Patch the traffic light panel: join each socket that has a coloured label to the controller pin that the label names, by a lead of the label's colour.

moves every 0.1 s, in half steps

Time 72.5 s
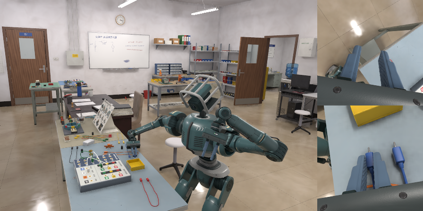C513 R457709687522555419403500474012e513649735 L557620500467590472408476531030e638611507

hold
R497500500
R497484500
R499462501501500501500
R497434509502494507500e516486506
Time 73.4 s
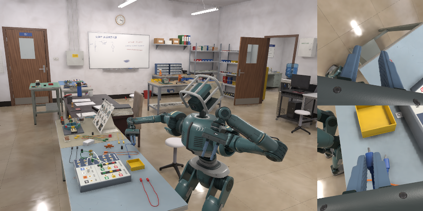C513 R453684694520564426407487464012e517643737 L557620500467590472408476531030e638611507

R478410545514480532500
R478414545517482535500
R479416540518484536500e497474503
R482414537518484539500e509460505
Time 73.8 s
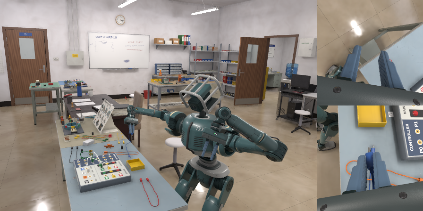C513 R448665703510577437419469450012e516637738 L557620500467590472408476531030e638611507

R483412533520486540500e512456505
R485410527521490544500e521458506
R487410523522492547500e528464505 Le500498500
R489410520522496547500
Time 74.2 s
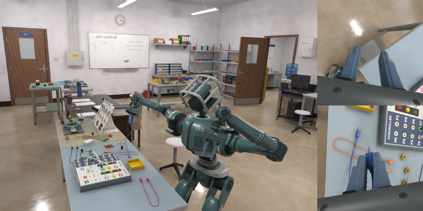C513 R445646709487586450436454438012e521628739 L557620500467590472408476531030e638611507

R492408517522500547500
R492408514520502549500
R495408512519504550500
R496408507516510550500e523514502
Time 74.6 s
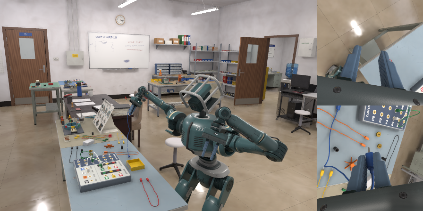C513 R443626712455581463454444432012e526627739 L557620500467590472408476531030e638611507

R497406506515512552500e511518500
R497406506513516550500e508518500
R497406506510518551500e511508500
R497404506506520549500e511504500
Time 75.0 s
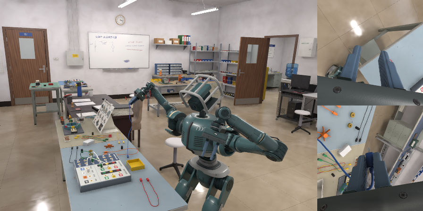C513 R443605713424561478468435431012e529630739 L557620500467590472408476531030e638611507

R497404506505520548500
R496404504503522547500
R496402504499524545500
R497400506496524543500
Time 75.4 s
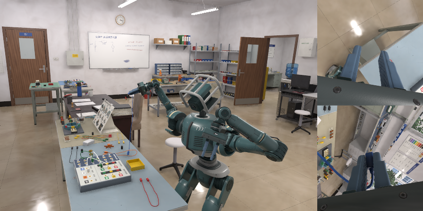C513 R442584714406532493480427435012e530630739 L557620500467590472408476531030e638611507

R497400506494522541500
R496398504494522538500e479478499
R496400504493520534500e472472498
R497408506491518530500
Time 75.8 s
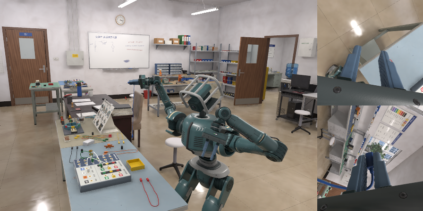C513 R442562715400506507491420441012e526624739 L557620500467590472408476531030e638611507

R497420506492514523500
R497436506494510516500
R497450503495506512500
R499466501497504509500
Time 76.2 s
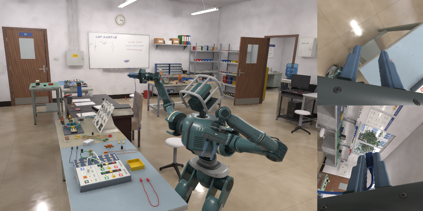C513 R441550716401496514496416445012e522617738 L557620500467590472408476531030e638611507

R499478501499504504500
hold
hold
hold
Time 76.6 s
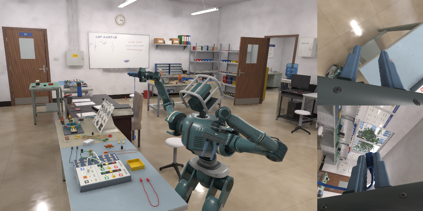C513 R441548717401494515496416446012e522615737 L557620500467590472408476531030e638611507

hold
hold
hold
hold
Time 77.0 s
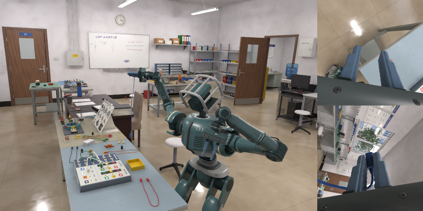C513 R441548717401495515496416446012e522615737 L557620500467590472408476531030e638611507

hold
hold
hold
hold
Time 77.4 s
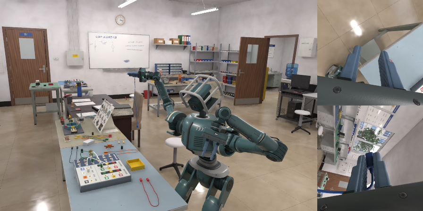C513 R441548717401495515496416446012e522615737 L557620500467590472408476531030e638611507

hold
hold
hold
hold
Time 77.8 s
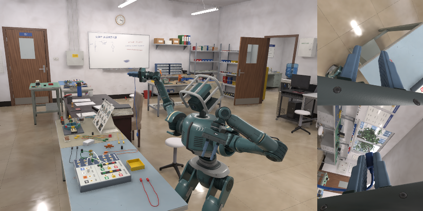C513 R441548717401495515496416446012e522615737 L557620500467590472408476531030e638611507

hold
hold
hold
hold
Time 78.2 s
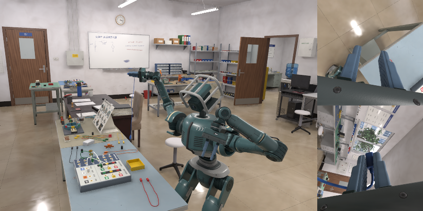C513 R441548717401495515496416446012e522615737 L557620500467590472408476531030e638611507

hold
hold
hold
hold
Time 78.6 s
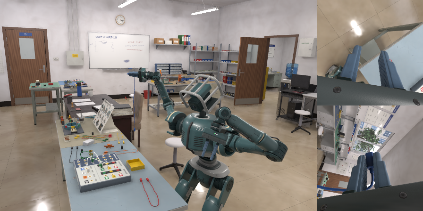C513 R441548717401495515496416446012e522615737 L557620500467590472408476531030e638611507

hold
hold
hold
hold
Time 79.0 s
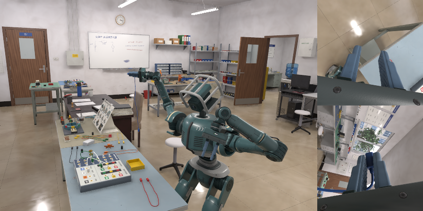C513 R441548717401495515496416446012e522615737 L557620500467590472408476531030e638611507

hold
hold
hold
hold
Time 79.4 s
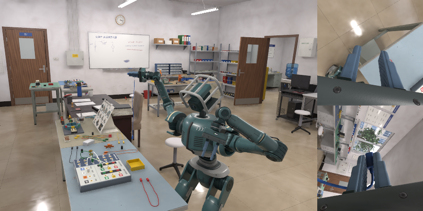C513 R441548717401495515496416446012e522615737 L557620500467590472408476531030e638611507

hold
hold
hold
hold
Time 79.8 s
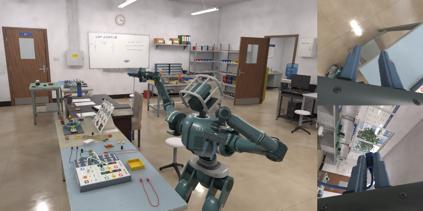C513 R441548717401495515496416446012e522615737 L557620500467590472408476531030e638611507

hold
hold
hold
hold
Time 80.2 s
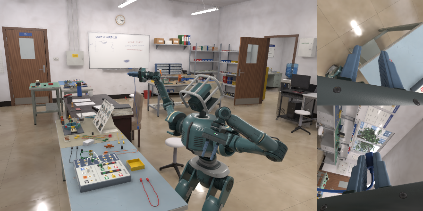C513 R441548717401495515496416446012e522615737 L557620500467590472408476531030e638611507

hold
hold
hold
hold
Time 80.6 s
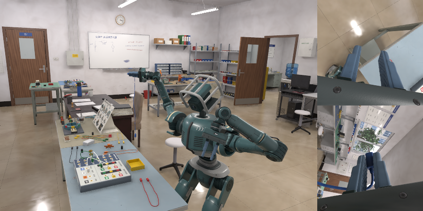C513 R441548717401495515496416446012e522615737 L557620500467590472408476531030e638611507

hold
hold
hold
hold
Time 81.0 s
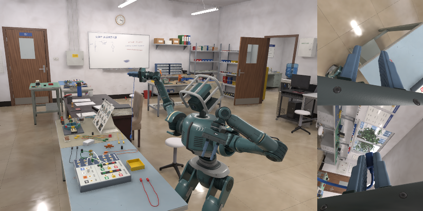C513 R441548717401495515496416446012e522615737 L557620500467590472408476531030e638611507

hold
hold
hold
hold
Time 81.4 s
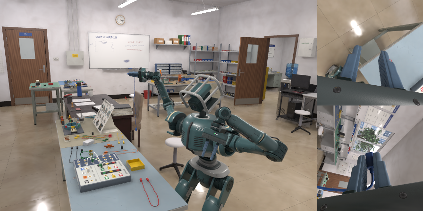C513 R441548717401495515496416446012e522615737 L557620500467590472408476531030e638611507

hold
hold
hold
hold
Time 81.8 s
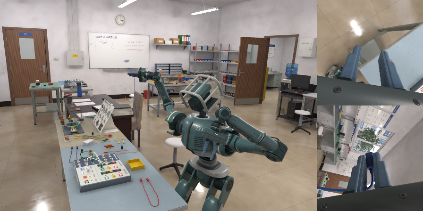C513 R441548717401495515496416446012e522615737 L557620500467590472408476531030e638611507

hold
hold
hold
hold
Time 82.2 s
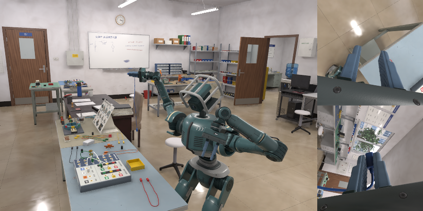C513 R441548717401495515496416446012e522615737 L557620500467590472408476531030e638611507

hold
hold
hold
hold
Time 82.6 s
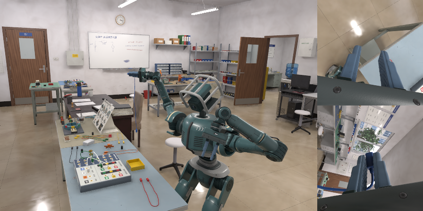C513 R441548717401495515496416446012e522615737 L557620500467590472408476531030e638611507

hold
hold
hold
hold
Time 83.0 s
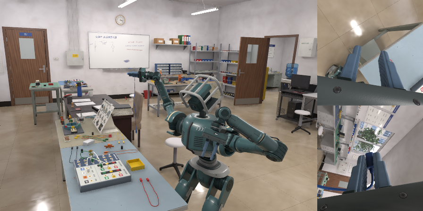C513 R441548717401495515496416446012e522615737 L557620500467590472408476531030e638611507

hold
hold
hold
hold
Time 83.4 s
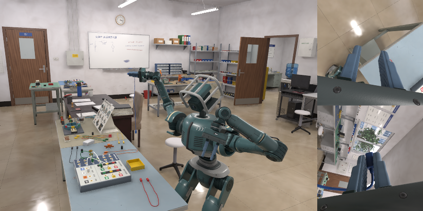C513 R441548717401495515496416446012e522615737 L557620500467590472408476531030e638611507

hold
hold
hold
hold
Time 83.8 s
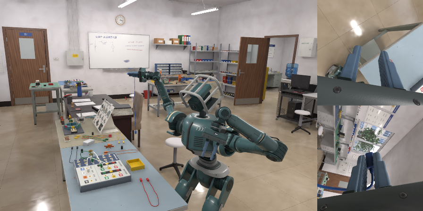C513 R441548717401495515496416446012e522615737 L557620500467590472408476531030e638611507

hold
hold
hold
hold
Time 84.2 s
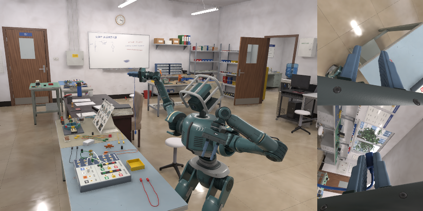C513 R441548717401495515496416446012e522615737 L557620500467590472408476531030e638611507

hold
hold
hold
hold
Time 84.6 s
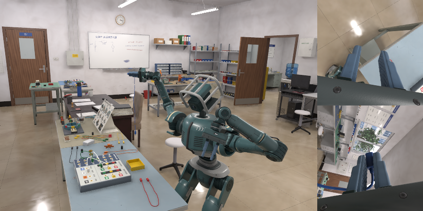C513 R441548717401495515496416446012e522615737 L557620500467590472408476531030e638611507

hold
hold
hold
hold
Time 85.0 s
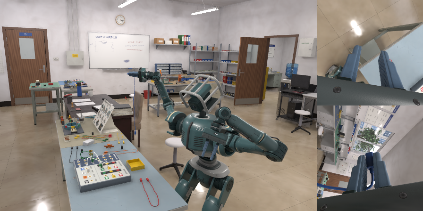C513 R441548717401495515496416446012e522615737 L557620500467590472408476531030e638611507

hold
hold
hold
hold
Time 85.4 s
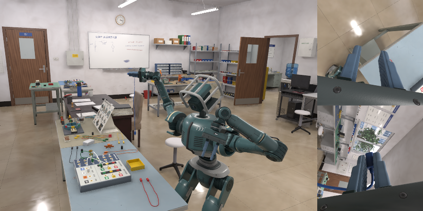C513 R441548717401495515496416446012e522615737 L557620500467590472408476531030e638611507

hold
hold
hold
hold
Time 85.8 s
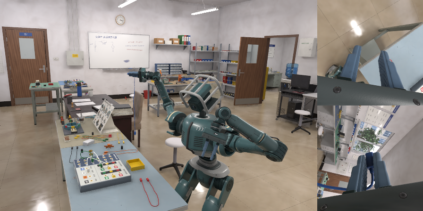C513 R441548717401495515496416446012e522615737 L557620500467590472408476531030e638611507

hold
hold
hold
hold
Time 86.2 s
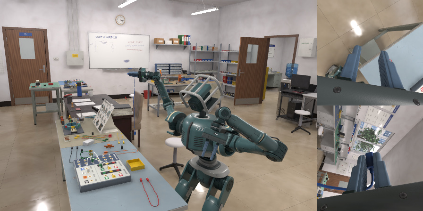C513 R441548717401495515496416446012e522615737 L557620500467590472408476531030e638611507

hold
hold
hold
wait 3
R498500496501498501500
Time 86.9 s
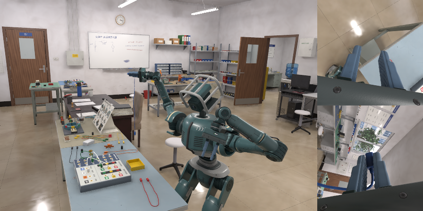C513 R441548717401495515496416446012e522615737 L557620500467590472408476531030e638611507

R490502488506496503500e482510499
R479506475510492504500e466520498
R472510460513488507500e452528496
R465510443519484509500e437532491
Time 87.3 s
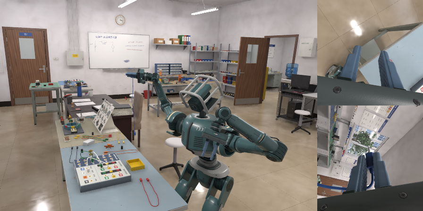C513 R437549711401491509502420440012e516619737 L557620500467590472408476531030e638611507

R460506419526480513500e424534484
R459500388535476519500e416530476
R467488347543470527500e408522467
R488476325546468532500e405508455
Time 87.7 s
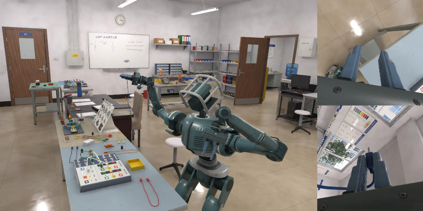C513 R429549688403478487524439425012e498625732 L557620500467590472408476531030e638611507

R509470337541472532500e407500447
R525468367531480529500e411500440
R533470397523484522500e420500436
R536474414519486518500
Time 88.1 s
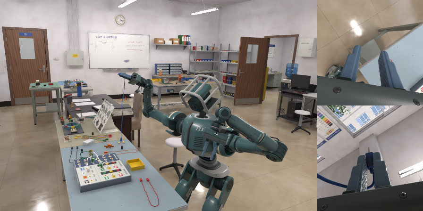C513 R434543658413465465547466419012e479625719 L557620500467590472408476531030e638611507

R538476424516488518500
R537478431513490515500
R536480441510492512500
R532484454509494511500
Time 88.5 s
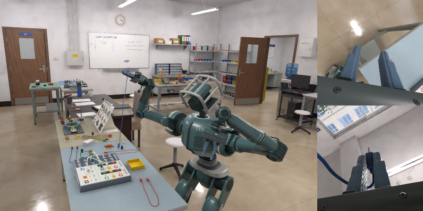C513 R442538643421460454556480420012e467622705 L557620500467590472408476531030e638611507

R524488468506496508500
R513494483504496504500
hold
hold
